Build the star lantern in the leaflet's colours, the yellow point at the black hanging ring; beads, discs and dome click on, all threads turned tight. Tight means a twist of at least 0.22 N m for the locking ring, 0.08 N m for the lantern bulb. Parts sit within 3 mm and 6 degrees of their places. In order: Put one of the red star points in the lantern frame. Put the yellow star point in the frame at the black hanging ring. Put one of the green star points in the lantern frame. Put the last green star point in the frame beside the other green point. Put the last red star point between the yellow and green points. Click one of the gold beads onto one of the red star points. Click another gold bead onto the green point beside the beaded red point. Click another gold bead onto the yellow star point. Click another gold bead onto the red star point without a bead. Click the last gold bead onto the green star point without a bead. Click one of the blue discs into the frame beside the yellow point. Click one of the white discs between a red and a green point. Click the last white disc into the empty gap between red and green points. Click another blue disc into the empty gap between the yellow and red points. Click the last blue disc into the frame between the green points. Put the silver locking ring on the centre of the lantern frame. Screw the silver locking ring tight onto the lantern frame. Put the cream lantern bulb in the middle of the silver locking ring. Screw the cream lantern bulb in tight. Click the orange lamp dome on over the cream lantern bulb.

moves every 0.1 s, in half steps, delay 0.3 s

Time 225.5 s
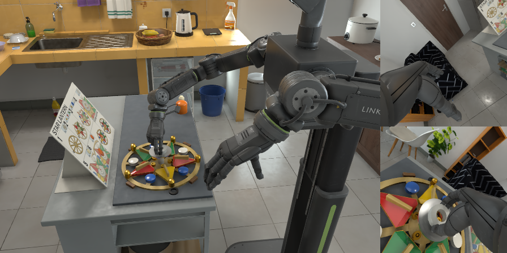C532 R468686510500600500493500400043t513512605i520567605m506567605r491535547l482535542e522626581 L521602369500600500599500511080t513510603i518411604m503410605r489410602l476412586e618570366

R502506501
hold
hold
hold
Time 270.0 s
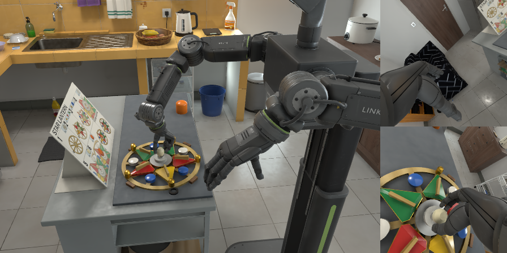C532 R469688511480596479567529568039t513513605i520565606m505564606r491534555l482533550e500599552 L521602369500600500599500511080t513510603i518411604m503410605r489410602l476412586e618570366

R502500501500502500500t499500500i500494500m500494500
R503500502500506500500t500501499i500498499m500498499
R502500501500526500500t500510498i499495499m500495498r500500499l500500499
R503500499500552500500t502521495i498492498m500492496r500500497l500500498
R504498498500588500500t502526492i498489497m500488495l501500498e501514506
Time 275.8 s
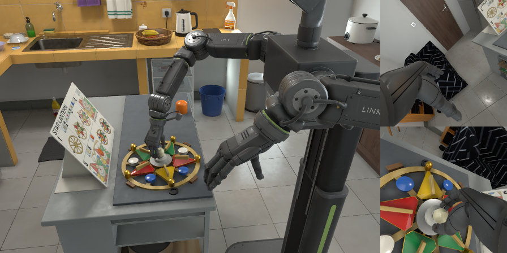C532 R468689510510595529469530410038t513514605i519565606m505565606r492534555l482532550e506600570 L521602369500600500599500511080t513510603i518411604m503410605r489410602l476412586e618570366

R509498504498340499500e483514450
R508498506498342499500e482504447
R506498506500342500500e480498443
R504498508500342500500e480482443
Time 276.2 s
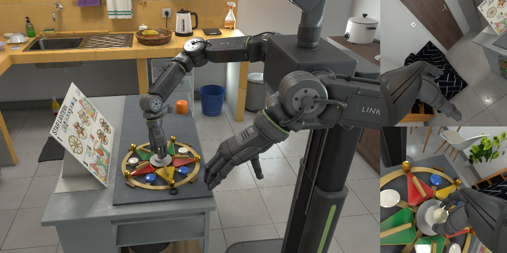C532 R469689511486596526546529416038t513514605i519565606m505565606r492534555l482532550e506606567 L521602369500600500599500511080t513510603i518411604m503410605r489410602l476412586e618570366

R503498509500342500500e478472442
R501498510500342500500e480462446
R498498511500342500500e483464453
R498498511502350501500
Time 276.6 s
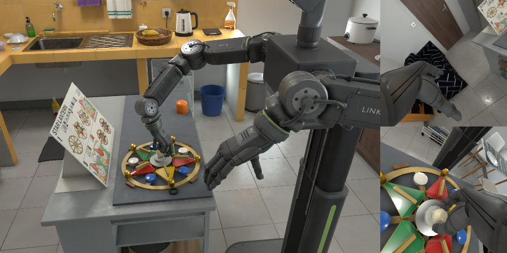C532 R469689511472596506593529478038t513514605i519565606m505565606r492534555l482532550e503606559 L521602369500600500599500511080t513510603i518411604m503410605r489410602l476412586e618570366

R499498509502388501500
R500498507502434501500
hold
hold
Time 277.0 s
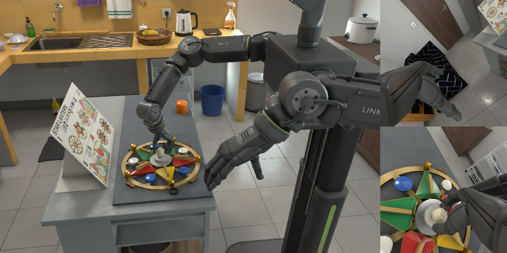C532 R469689511476596483580530553038t513514605i519565606m505565606r492534555l482532550e500601553 L521602369500600500599500511080t513510603i518411604m503410605r489410602l476412586e618570366

hold
hold
Rt500503500i500497500m500496500
Rt500505500i500494500m500494500
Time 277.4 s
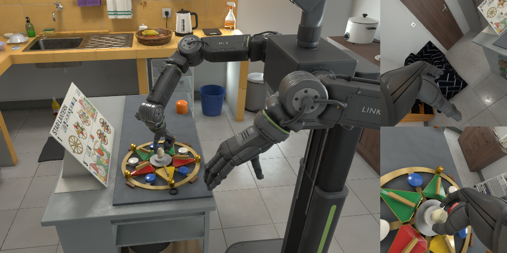C532 R469689511480596479568529568038t513514605i519565606m505565606r492534555l482532550e500599552 L521602369500600500599500511080t513510603i518411604m503410605r489410602l476412586e618570366

R502500501500502500500t500506500m500494500
Rt500505500i500494500m500493500
Rt500501500i500494500m500493500
R502498501500506500500i500496500m500498499
R502500501500524500500t501511497i500495498m500495497r500500499l501501499
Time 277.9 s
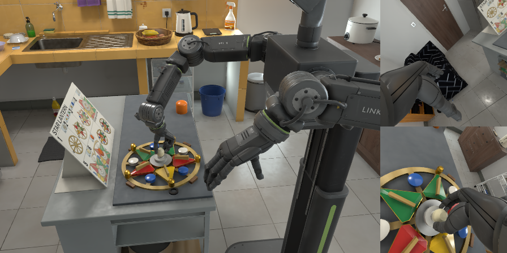C532 R469689511480596479568529567029t513518605i519560606m505559606r492534555l482532550e500599552 L521602369500600500599500511080t513510603i518411604m503410605r489410602l476412586e618570366

R501500498500552500500t502521494i499492497m499491495r500500497l501500498
R502500497500590500500t503527491i499489496m499487495e502508504
R505500496500624500500t503525492l501500498
R504500493500646500500t502523492i498488496r500500498l501500498
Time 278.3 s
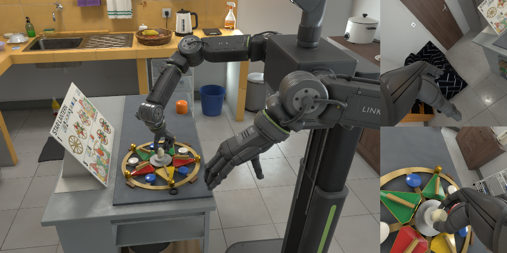C532 R469689511479596480570529565027t513518605i520557606m506557606r492534555l482532550e500600552 L521602369500600500599500511080t513510603i518411604m503410605r489410602l476412586e618570366

R504500493500658500500m500487495r500500498e510510533
R502500494500662500500r500500498l500500498e511502538
R499500494500664500500
R496500495500664500500t503524492i499489497r500500498l500500498e512490544
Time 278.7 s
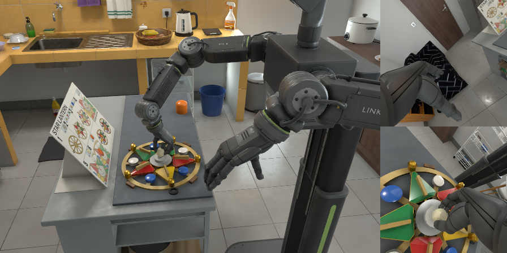C532 R469689511471596497595529509024t513521604i520557605m505557606r492534552l483533547e501601553 L521602369500600500599500511080t513510603i518411604m503410605r489410602l476412586e618570366

R495500497498664499500
R494500498498664499500
R493500500498664499500r500501498l500501499e515482543
R494500501499664502500e516484542
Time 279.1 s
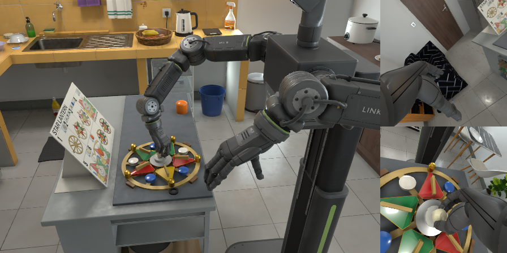C532 R469689510479595521568530433024t512520604i520557605m506557605r492534550l483533545e502601559 L521602369500600500599500511080t513510603i518411604m503410605r489410602l476412586e618570366

R495500504499664502500e517492540
R495500504499664502500e516504534
R496500507499664502500
R497500508499664502500r499501499l500501499
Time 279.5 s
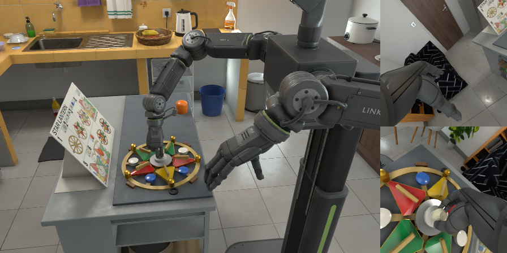C532 R468689510503595530492531405024t513520604i520557605m506557606r492534548l482534544e504598566 L521602369500600500599500511080t513510603i518411604m503410605r489410602l476412586e618570365

R497500508501664503500
R499500509499664504500
R501500510501664503500
R502500511502664504500e490524472
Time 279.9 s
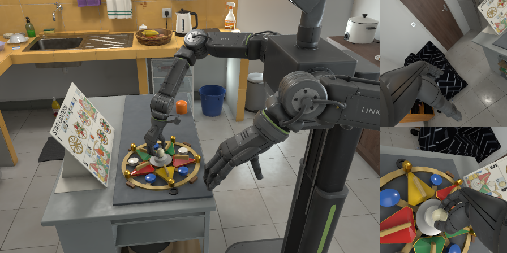C532 R468689510526595517423531445024t512521604i520557605m506557606r492535547l482534543e506599570 L521602369500600500599500511080t513510603i518411604m503410605r489410602l476412586e618570366

R503500509503658502500e487518465
R504498508503628502500e485512461
R504498505503592502500e490510472
R504502505502562501500e489498473
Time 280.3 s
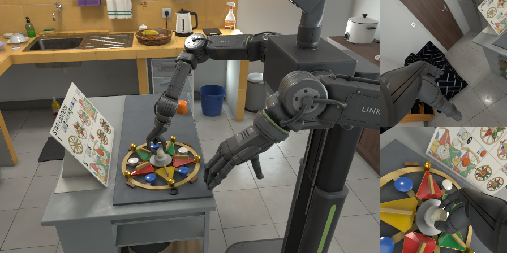C532 R468689511530595492408531523024t512521604i520557605m506557606r491535547l482535543e507603570 L521602370500600500599500511080t513510603i518411604m503410605r489410602l476412586e618570366

R504504505502546501500t506524493i498488497r500501500
R504504505501540498500e489490476
R505502503501538498500e489488476
R505502503501538498500e489484476
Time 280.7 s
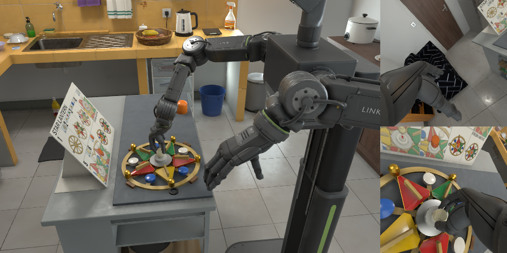C532 R468689511521595479431530566024t511521604i520556605m506557606r491535547l482535543e505604565 L521602369500600500599500511080t513510603i518411604m503410605r489410602l476412586e618570366

R505502503503540499500t508524492
R505502503502540501500e493498481
R505502503502538501500e493494481
R505502503500532500500
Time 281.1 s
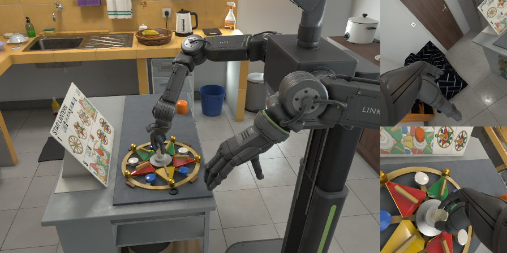C532 R468689511517595475447530579024t510520604i520556605m506557605r491536547l482535543e503602562 L521602369500600500599500511080t513510603i518411604m503410605r489410602l476412586e618570366

R503502502501524498500e493490481
R503502502501518498500t510525492
R503502502501514498500
R503502502500514500500
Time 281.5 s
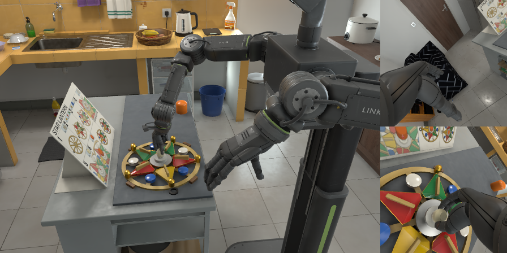C532 R468689511512595473461530587024t510521604i521556605m506557605r491536547l482535543e502601560 L521602369500600500599500511080t513510603i518411604m503410605r489410602l476412586e618570366

R503502502500514500500t512525491i497489496
R503502502500514500500
R501500503500498500500
hold
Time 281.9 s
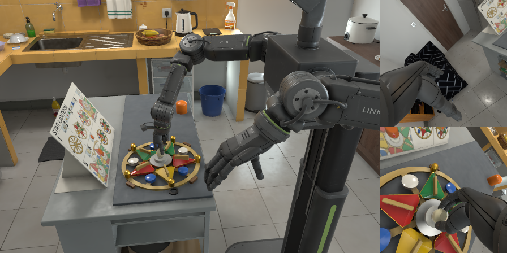C532 R468689511509595472470530591023t509521604i521556605m506557605r491536547l482535543e502600558 L521602369500600500599500511080t513510603i518411604m503410605r489410602l476412586e618570366

Rt514525491
hold
hold
R501500503500496500500t511519494i498491497m499490496
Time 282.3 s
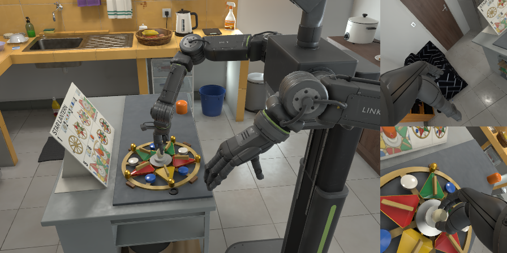C532 R468689511509595471471530591023t509521604i520556605m506557605r491536547l482535543e502600558 L521602369500600500599500511080t513510603i518411604m503410605r489410602l476412586e618570365

R501498503500490500500t504507499i499497499m500496499
R502498501500486500500t500499500i500501500m500501500
R501494503500486500500t500499500m500502500
R503482509500488500500t500499500i500502500m500502500
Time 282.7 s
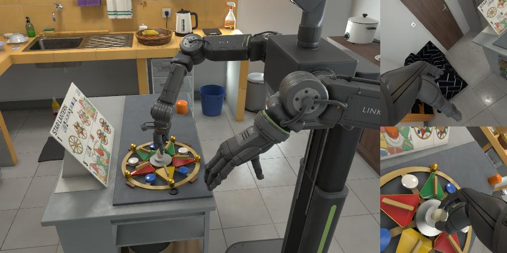C532 R468689511509595472469530590024t510521604i520556605m506557605r491536547l482535543e502600559 L521602369500600500599500511080t513510603i518411604m503410605r489410602l476412586e618570365

R505468522502486501500t500498500i500502500m500503500
R510460557503474502500t501495500i500506500m500505500r500499501l500500501
R518462593505460503500t502490500i500511500m500510500r500499504l500499503e530456582
R524468631508446506500t502487500i500515500m500514500r500499503e551456611
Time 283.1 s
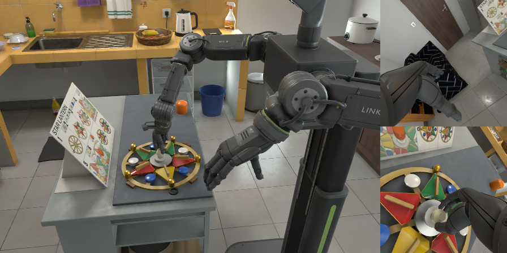C532 R468688512512595473462530588028t509518604i520558605m506559606r491536547l482535543e502600559 L521602369500600500599500511080t513510603i518411604m503410605r489410602l476412586e618570366

R528476653510438507500t502484500i499517500m500517500r500499505l500499505
R531482664510432507500t501485500i499516500m500515500r500499504e601490648
R533488668509430508500t501489500r500499504l501499503e631518657 Le497504498
R533492671508428510500r500500502l501500501e658536653
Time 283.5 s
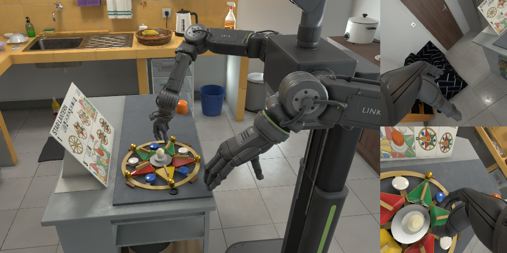C532 R470682526514597478444526579051t511508605i521571605m506571606r492535550l482534546e506593570 L521602369500600500599500511080t513510603i518411604m503410605r489410602l476412586e618570366

R534492674509428511500r500500502l501500501e669530633
R532494665508432513500r500500501
R529494651507438512500
R525498622505450511500
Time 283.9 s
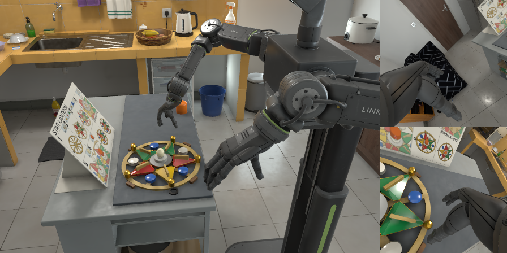C532 R474681552516598488418520553077t512494605i520584605m506583606r492534555l482533549e524594594 L521602370500600500599500511080t513510603i518411604m503410605r489410602l476412586e618570365

R519498591503462509500
R513498557
R507498529501488503500
hold
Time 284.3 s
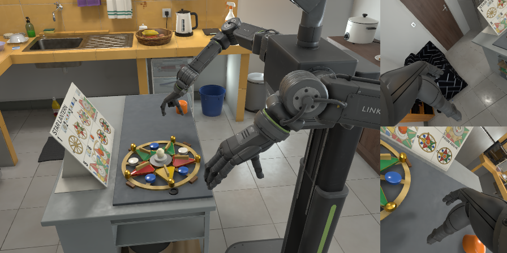C532 R478680574513599496404514525078t512494605i520584605m506584606r492534555l482533550e547596608 L521602370500600500599500511080t513510603i518411604m503410605r489410602l476412586e618570365

hold
hold
hold
hold
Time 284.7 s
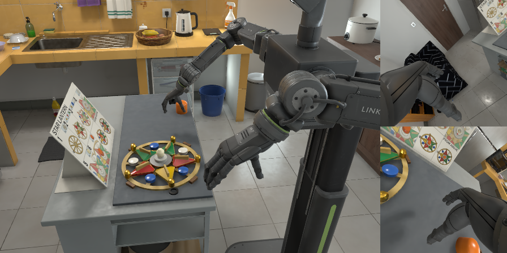C532 R479680580512599498402512518077t512494605i520584605m506584606r492534555l482533550e554596610 L521602370500600500599500511080t513510603i518411604m503410605r489410602l476412586e618570365

hold
hold
R501500498
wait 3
R503498499
Re504508501
Le502498501
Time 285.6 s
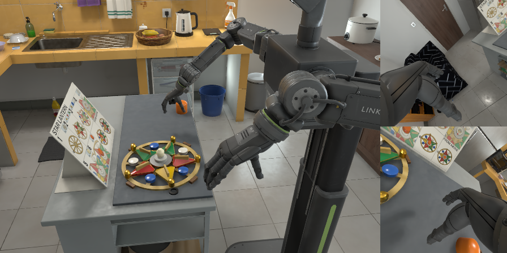C532 R479680579512599498402512518077t512494605i520584605m506584606r492534555l482533550e553596610 L521602370500600500599500511080t513510603i518411604m503410605r489410602l476412586e618570365

Re511516502 Le500498500
hold
Re512518501
Re510514499
Re510514499
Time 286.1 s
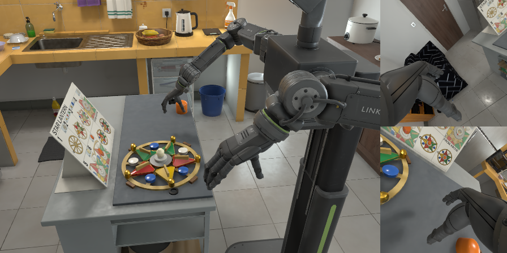C532 R479680579512599498402512517077t512494605i520584605m506584606r492534555l482533550e554597610 L521602370500600500599500511080t513510603i518411604m503410605r489410602l476412586e618570365

Re508514498
Re510516499
Re510518499
Re513524499
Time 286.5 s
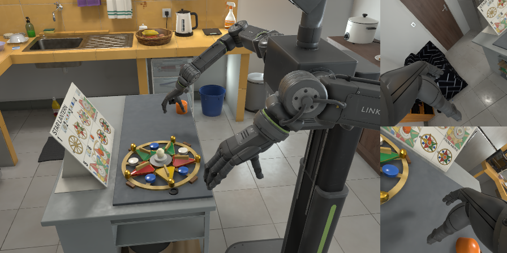C532 R479680579512599498402512518077t512494605i520584605m506584606r492534555l482533550e555600611 L521602370500600500599500511080t513510603i518411604m503410605r489410602l476412586e617570365

hold
Re511526498
Re516530498
Re519542496
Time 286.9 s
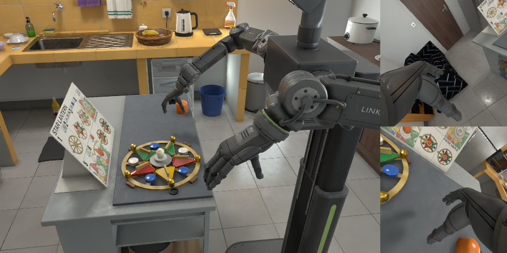C532 R479680579512599498402512517077t512494605i520584605m506584606r492534555l482533550e557602611 L521602370500600500599500511080t513510603i518411604m503410605r489410602l476412586e617570365

Re523552494
R502498501e528564490
Re531582482
Re539604470
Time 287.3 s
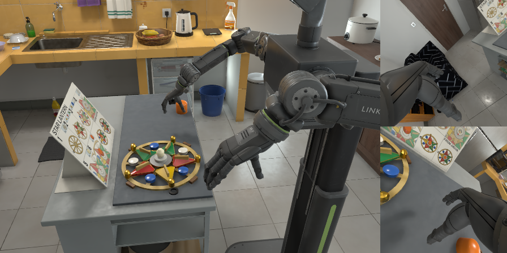C532 R479680579512599497402512517077t512494605i520584605m506584606r492534555l482533550e559606611 L521602370500600500599500511080t513510603i518411604m503410605r489410602l476412586e618570365

Re540622457
Re535612454
R505500503
hold
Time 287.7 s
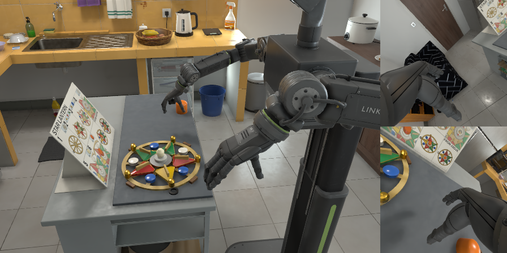C532 R479680579512599497402512517077t512494605i520584605m506584606r492534555l482533550e563618608 L521602370500600500599500511080t513510603i518411604m503410605r489410602l476412586e618570365

hold
hold
hold
R505500518502492501500
